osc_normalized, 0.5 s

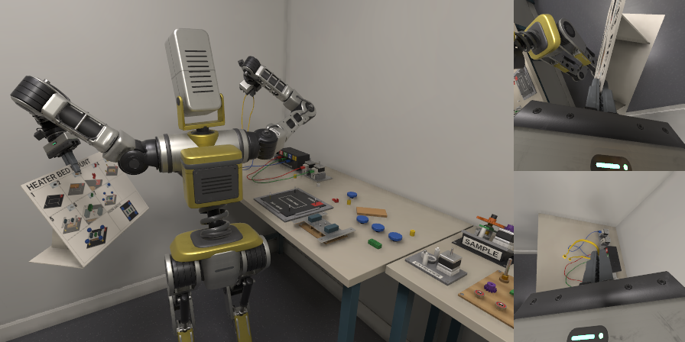R 433 -321 438, 75 -31 -58, 13 -80 59, 3. L 219 420 220, -39 -33 -86, 44 75 -49, 3. Base. Camera -984 202 573, 88 -34 -32, -36 -93 0

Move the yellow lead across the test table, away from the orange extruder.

[0.000, 0.000, 0.000, 0.000, 0.000, 0.000, 1.00, -0.002, 0.002, 0.001, 0.000, 0.000, 0.000, 1.00, 0.800, 0.031, 0.128]
